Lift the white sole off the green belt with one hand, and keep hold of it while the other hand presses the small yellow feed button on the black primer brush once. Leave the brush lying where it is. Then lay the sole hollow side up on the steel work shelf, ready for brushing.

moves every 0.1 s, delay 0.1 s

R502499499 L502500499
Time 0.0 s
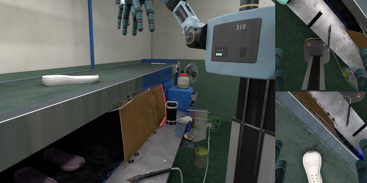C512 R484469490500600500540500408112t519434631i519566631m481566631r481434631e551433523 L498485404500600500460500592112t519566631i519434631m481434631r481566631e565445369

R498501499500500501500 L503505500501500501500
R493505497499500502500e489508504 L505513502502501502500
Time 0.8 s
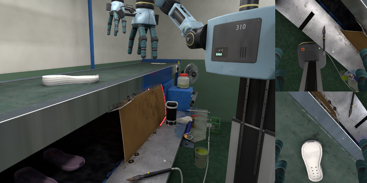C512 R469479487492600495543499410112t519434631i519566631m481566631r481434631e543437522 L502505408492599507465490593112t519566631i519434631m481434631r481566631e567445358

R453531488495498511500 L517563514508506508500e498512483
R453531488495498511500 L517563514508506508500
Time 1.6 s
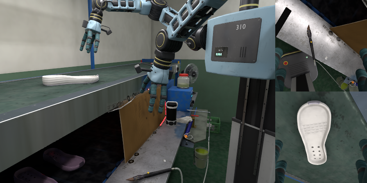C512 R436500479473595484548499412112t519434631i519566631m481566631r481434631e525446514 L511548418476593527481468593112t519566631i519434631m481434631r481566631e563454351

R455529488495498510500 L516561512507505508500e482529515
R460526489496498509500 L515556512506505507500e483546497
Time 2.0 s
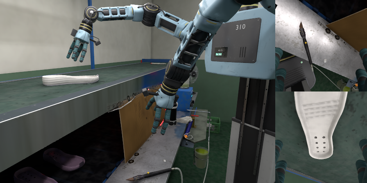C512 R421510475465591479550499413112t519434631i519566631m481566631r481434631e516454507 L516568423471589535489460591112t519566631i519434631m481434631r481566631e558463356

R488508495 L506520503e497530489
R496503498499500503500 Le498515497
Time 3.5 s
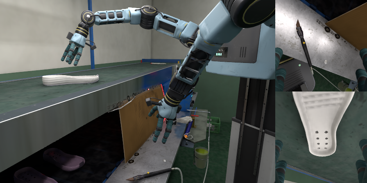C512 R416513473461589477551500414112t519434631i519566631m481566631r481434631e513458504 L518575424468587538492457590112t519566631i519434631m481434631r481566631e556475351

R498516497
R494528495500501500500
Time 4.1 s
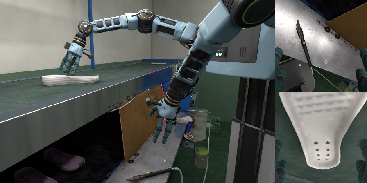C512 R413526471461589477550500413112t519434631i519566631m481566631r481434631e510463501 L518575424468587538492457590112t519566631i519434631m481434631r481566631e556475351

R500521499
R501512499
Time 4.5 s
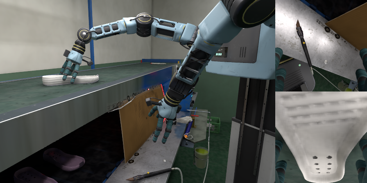C512 R412533471461589477550500414112t519434631i519566631m481566631r481434631e508468499 L518575424468587538492457590112t519566631i519434631m481434631r481566631e556475351

hold
hold
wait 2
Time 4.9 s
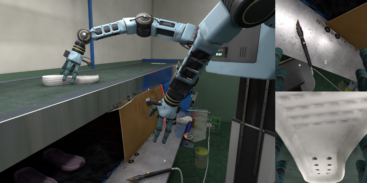C512 R412533471461589477550500413112t519434631i519566631m481566631r481434631e508468499 L518575424468587538492457590112t519566631i519434631m481434631r481566631e556475351

hold
R502499500
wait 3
Rt500505500i500495500m500495500r500505500
hold
Rt500505500
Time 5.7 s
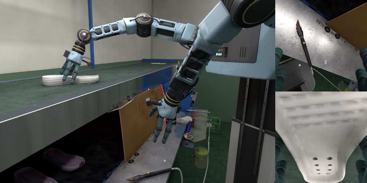C512 R412533471461589477550500413112t519435631i519565631m481565631r481435631e508468499 L518575424468587538492457590112t519566631i519434631m481434631r481566631e556475351

Rt500504500i500496500m500496500r500504500
Rt500504500i500496500m500496500r500504500
Rt500504500i500496500m500496500r500504500
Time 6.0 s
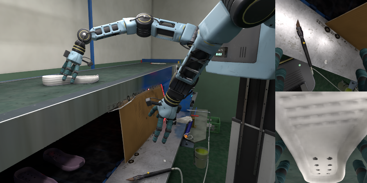C512 R412533471461589477550500413102t519441631i519559631m481559631r481441631e508468499 L518575424468587538492457590112t519566631i519434631m481434631r481566631e556475351

Rt500504500i500496500m500496500r500504500
Rt500504500i500496500m500496500r500504500
Rt500504500i500496500m500496500r500504500
Rt500504500i500496500m500496500r500504500
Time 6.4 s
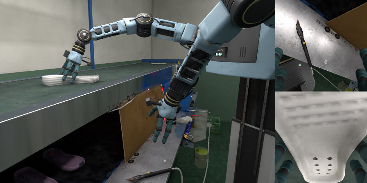C512 R412533471461589477550500413092t519447631i519554632m481554632r481446632e508468499 L518575424468587538492457590112t519566631i519434631m481434631r481566631e556475351

Rt500504500i500496500m500496500r500504500
Rt500504500i500496500m500496500r500504500
Rt500504500i500501500m500496500r500504500
Rt500504500m500496500r500504500
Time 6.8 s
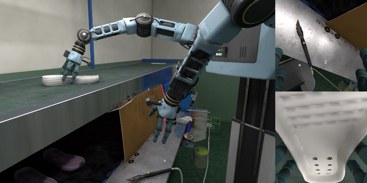C512 R412533471461589477550500413083t519451631i519551631m481550631r481450631e508468499 L518575424468587538492457590112t519566631i519434631m481434631r481566631e556475351

Rt500504500m500496500r500504500
Rt500504500m500496500r500504500
Rt500500499m500496500r500504500
Rt500499500i500501500m500501500r500504500
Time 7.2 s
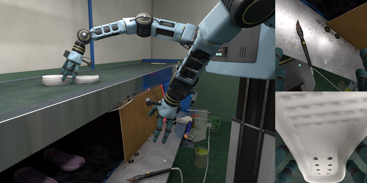C512 R412533471461589477550500413082t519455631i519553631m481547631r481454631e508468499 L518575424468587538492457590112t519566631i519434631m481434631r481566631e556475351

Rr500504500
Rr500504500
Rr500504500
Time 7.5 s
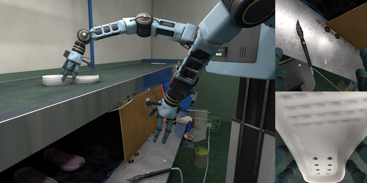C512 R412533471461589477550500413083t519454631i519553631m481547631r481457631e508468499 L518575424468587538492457590112t519566631i519434631m481434631r481566631e556475351

Ri500501500r500504500
Rt500501500i500499500m500499500r500501500
Rt500510500i500484501m500484500r500515499
Rt500520498i500468499m500469496r500529494
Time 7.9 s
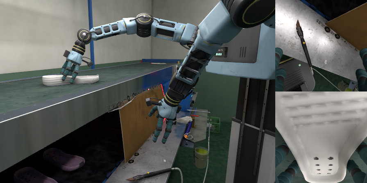C512 R412533471461589477550500413084t519454631i519554631m481548631r481459631e508468499 L518575424468587538492457590112t519566631i519434631m481434631r481566631e556475351

Rt500525496i500459496m500460492r500538489
Ri500461496m500462493
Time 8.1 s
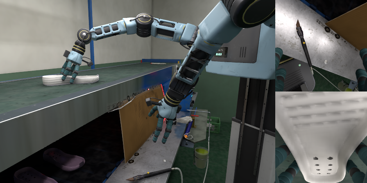C512 R412533471461589477550500413077t519457631i519550632m481545631r481461631e508468499 L518575424468587538492457590112t519566631i519434631m481434631r481566631e556475351

hold
Rr500537490
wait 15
L502502499
L502508499
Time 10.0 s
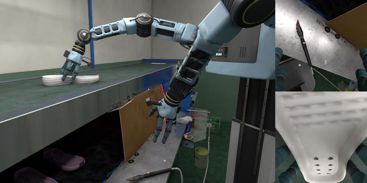C512 R412533471461589477550500413076t519458631i519550632m481545631r481461631e508468499 L518575424468587538492457590112t519566631i519434631m481434631r481566631e556475351

R503494499 L501519500e497518502
R504487499 L501532500501500500500e497532500
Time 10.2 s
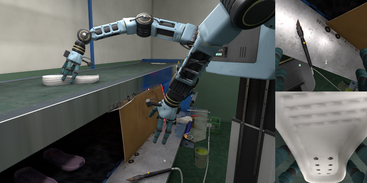C512 R412533471461589477550500413076t519458631i519550632m481545631r481461631e508468499 L518577424469587538492457590112t519566631i519434631m481434631r481566631e556476351

R508475498 L501543500e500548497
R514461495 L502550500e504557493
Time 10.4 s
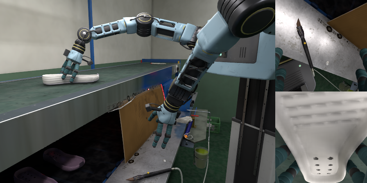C512 R412531471461589477550500413076t519458631i519550632m481545631r481461631e508468499 L517582424469587539492457590112t519566631i519434631m481434631r481566631e555480351

R524454491500497500500 L502553499e508563495
R536455486500492500500 L502554499e512564498
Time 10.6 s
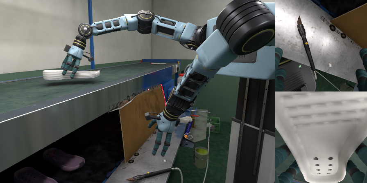C512 R414525470461589477550500413076t519458631i519550632m481545631r481461631e509464501 L517591424469587539492457590112t519566631i519434631m481434631r481566631e556489350

R544463484500488500500 L503550499e515558500
R546471484500486499500 L502545500e515550504
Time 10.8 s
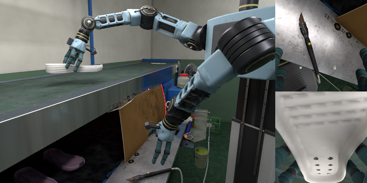C512 R420518468462589475554500416076t519458631i519550632m481545631r481461631e513458504 L517600424469587539492456590112t519566631i519434631m481434631r481566631e557499350

R540480486500488499500 L502535500e513539505
R530486489500491499500 L501525500e511528504
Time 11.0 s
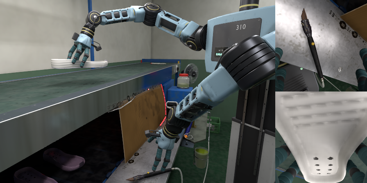C512 R427513465463589472560500420076t519458631i519551632m481545631r481461631e517454509 L518607424469587539492457590112t519566631i519434631m481434631r481566631e560508350

R519492493 L501515499e507517502
Le504509501
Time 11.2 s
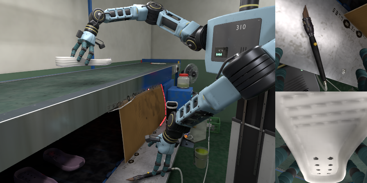C512 R432511464465589471564500423076t519458631i519551632m481545631r481461631e520451511 L518611425469587539492457590112t519566631i519434631m481434631r481566631e562514351

hold
R503499499
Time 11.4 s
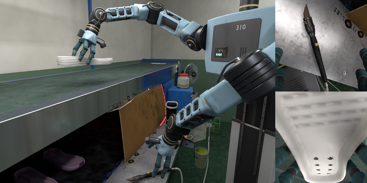C512 R433511463466589470565500424076t519458631i519550632m481545631r481461631e521451512 L517613424469587539492457590112t519566631i519434631m481434631r481566631e563516351

hold
hold
Lt500499500
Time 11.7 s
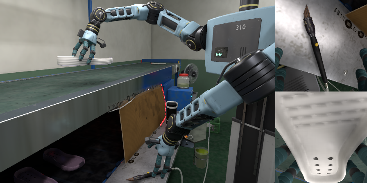C512 R433511463466589470565499424076t519458631i519550632m481545631r481461631e521451512 L517613424469587539492457590112t519566631i519434631m481434631r481566631e563516351

Lt500484506i500507503m500507503r500493503
Lt500456509i500526508m500526508r500474509
Lt500431502i500547508m500547508r500453508
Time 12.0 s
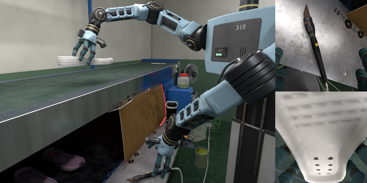C512 R433511463466589470565499424076t519458631i519550632m481545631r481461631e521451512 L517612424469587539492457590111t519562633i519435632m481435632r481565632e563516351

Lt500419482i500547505m500547505r500453505
Lt500441477i500535501m500535501r500466501
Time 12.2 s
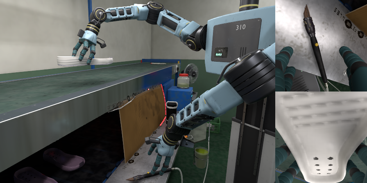C512 R433511463466589470565499424076t519458631i519550632m481545631r481461631e521451512 L517613424469587539492457590052t519524640i519456638m481456638r481544639e563516351

Lt500470484i500516500m500516500r500482499
Li500508500m500502500r500497500
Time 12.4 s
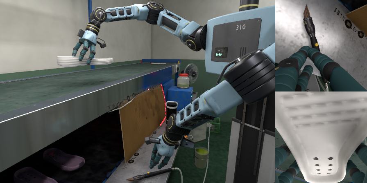C512 R433511463466589470565499424076t519458631i519550632m481545631r481461631e521451512 L517612424469587539492457590000t519483630i519473641m481482640r481518640e563516351

Lt498491493i500515498m500499498r500500498
Lt492501498i500517490m500501491r500500491
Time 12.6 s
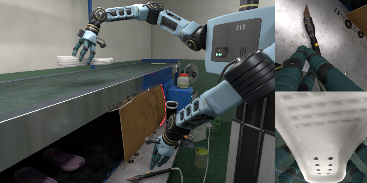C512 R433511463466589470565499424076t519458631i519550632m481545631r481461631e521451512 L517612424469587539492457590000t519481629i519470641m481487640r481512640e563516351

Lt487513502i500520476m500502476r500499477
Lt486517502i500514468m500501472r500498469
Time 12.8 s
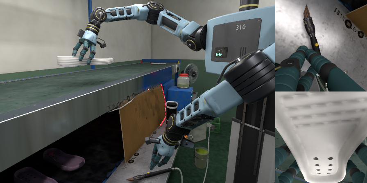C512 R433511463466589470565499424076t519458631i519550632m481545631r481461631e521451512 L517612424469587539492457590000t516483630i519473640m481487638r481512638e563516351

Lt492513501i500508474m500498477r500502474
Lt495509500i500500485r500502487
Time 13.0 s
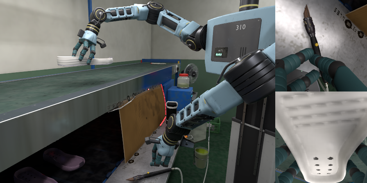C512 R433511463466589470565499424076t519458631i519550632m481545631r481461631e521451512 L517612424469587539492457590000t506492631i519485625m481490622r481510622e563516351

Lt497504500i500499492m500497495r500503496
Li500500495m500498497r500502497
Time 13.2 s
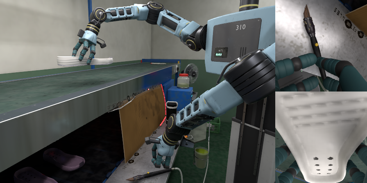C512 R433511463466589470565499424076t519458631i519550632m481545631r481461631e521451512 L517612424469587539492457590000t503499631i519486611m481488611r481511609e563516351

L501501500t499500500m500499497r500501497
L497508504t499499500i500501498m500500496
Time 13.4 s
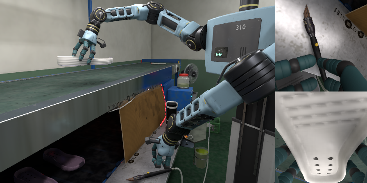C512 R433511463466589470565499424076t519458631i519550632m481545631r481461631e521451512 L517612424469587539492457590000t502501632i519486608m481487609r481512608e563516351

L491516508500500501500
L485529513i500501499e501522534
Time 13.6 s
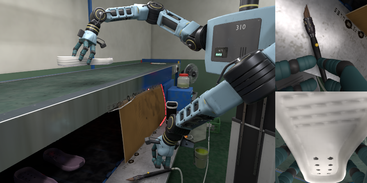C512 R433511463466589470565499424076t519458631i519550632m481545631r481461631e521451512 L517613425469587539492457590000t502501632i519486607m481487607r481512606e563516351

L482536515e507530542
Re498503500 L486535513e512532538
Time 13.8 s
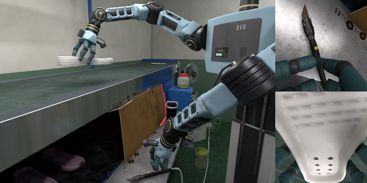C512 R433511463466589470565499424076t519458631i519550632m481545631r481461631e521451512 L515617427468586539492457590000t501500632i519487606m481487605r481512606e562519356

L493528507e514528528
L498521501e512521518
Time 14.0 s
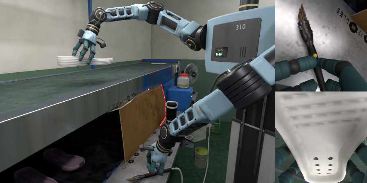C512 R433511463466589470565499424076t519458631i519550632m481545631r481461631e521451513 L512624430469586539492456590000t501500632i519487606m481487605r481512606e564524363

L501515499e510515513
L501509499
